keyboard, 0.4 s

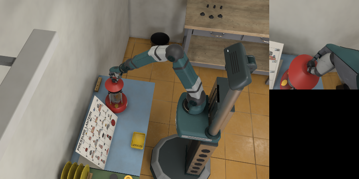R -150 1440 1114, -12 98 -14, -75 0 66, 13, tips 15 27 124, 16 65 126, 7 45 63. Base. Camera 1763, 0 81 58, 100 0 0

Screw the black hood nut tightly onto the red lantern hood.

> w1 k2 e5 j3 x13
